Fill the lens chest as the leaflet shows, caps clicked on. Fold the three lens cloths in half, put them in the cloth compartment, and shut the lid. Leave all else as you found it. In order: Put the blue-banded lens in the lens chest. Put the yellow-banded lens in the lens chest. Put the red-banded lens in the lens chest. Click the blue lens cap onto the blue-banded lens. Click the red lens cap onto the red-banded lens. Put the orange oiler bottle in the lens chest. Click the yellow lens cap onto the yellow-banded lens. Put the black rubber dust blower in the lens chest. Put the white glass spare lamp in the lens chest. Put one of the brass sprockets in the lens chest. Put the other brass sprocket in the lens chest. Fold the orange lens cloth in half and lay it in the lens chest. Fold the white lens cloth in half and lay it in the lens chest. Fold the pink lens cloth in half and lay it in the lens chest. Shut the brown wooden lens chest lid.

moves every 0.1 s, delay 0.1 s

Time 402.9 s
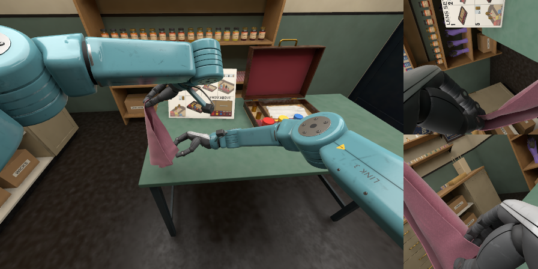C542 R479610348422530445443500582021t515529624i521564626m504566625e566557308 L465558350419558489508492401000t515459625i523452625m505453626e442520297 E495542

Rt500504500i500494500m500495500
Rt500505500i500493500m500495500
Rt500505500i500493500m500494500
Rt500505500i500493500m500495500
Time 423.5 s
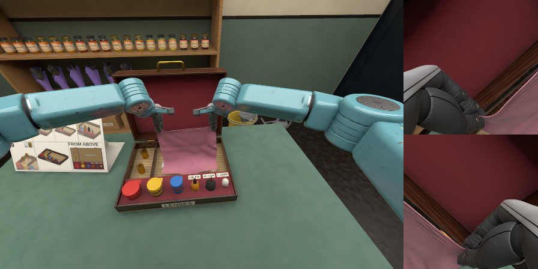C542 R514600371500600500491500600000t513539625i519551626m504549624e579546308 L462597366500600500509500400000t515459625i523453625m505453626e409540293 E495542

R498514516 L498514516
R498515515 L498515516
R499516515 L499515515
R499516514 L499516514
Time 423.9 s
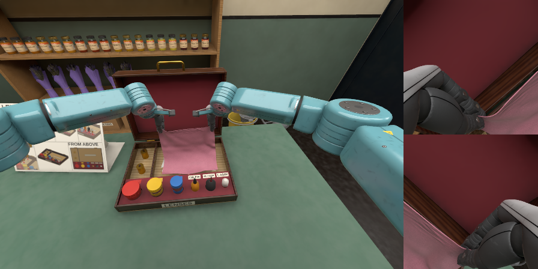C542 R513605377500600500491500600000t513539625i519551626m504549624e574549308 L461603373500600500509500400000t515459625i523453625m505453626e413543295 E495542

R499516514 L498515514
R499516512 L499516512
R499517509 L499516510
R500518504 L500518504
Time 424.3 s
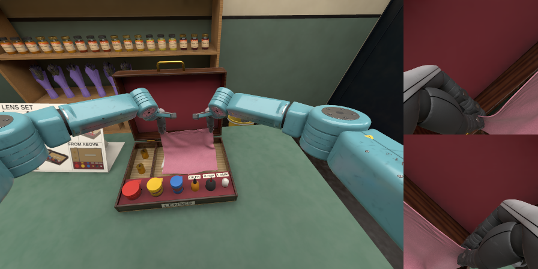C542 R513613383500600500491500600000t513539625i519551626m504549624e567553309 L460611379500600500509500400000t515459625i523453625m505453626e419549297 E495542

R500518498 L500518498
R500517492 L501518492500500499500e496506498
R501516488 L501517488e493504497
R502514485 L501515485
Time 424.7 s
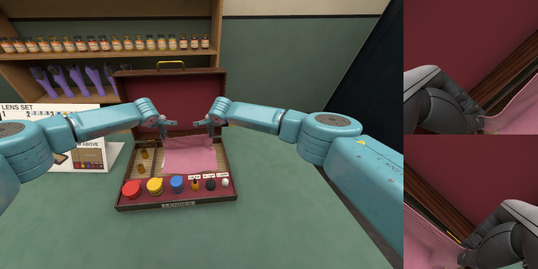C542 R513620381500600500491500600000t513539625i519551626m504549624e567556308 L461617377500600500509500400000t515459625i523453625m505453626e419551296 E495542

R502513483 L502513483
R502512482 L502512482
R501512482 L502512482
R502512484 L501512484
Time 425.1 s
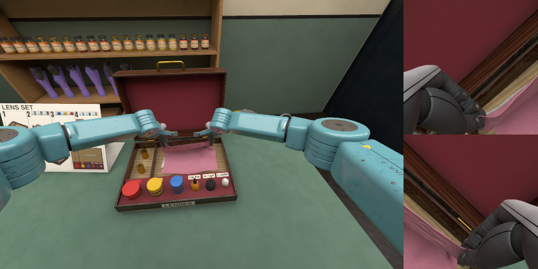C542 R514625374500600500491500600000t513539625i519551626m504549624e572559307 L461623370500600500509500400000t515459625i523453625m505453626e415554294 E495542

R502511485 L501511485
R501508488 L501509487
R500506490 L501506490
R501505494 L500504494
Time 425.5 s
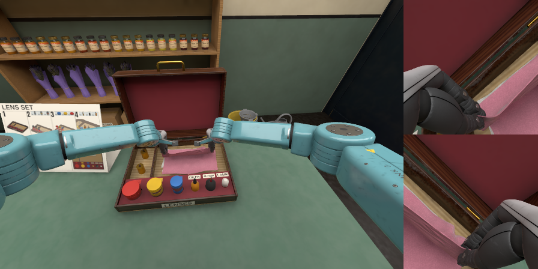C542 R514629369500600500491500600000t513539625i519551626m504549624e576561306 L462627364500600500509500400000t515459625i523453625m505453626e412556293 E495542

R501504496 L500503496
hold
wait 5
L501501500
R500501499 L501501499
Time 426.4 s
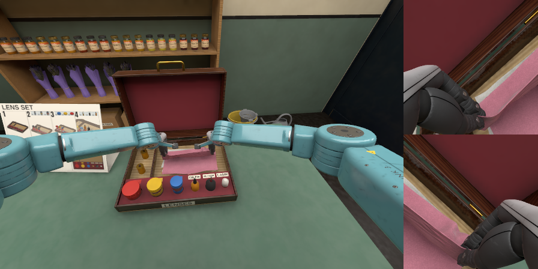C542 R514631367500600500491500600000t513539625i519551626m504549624e577562305 L462628362501600500509500400000t515459625i523453625m505453626e411557292 E495542

R500502498 L500502497
R501503496 L500503496
R501503496 L500504495
R501503496 L501504495
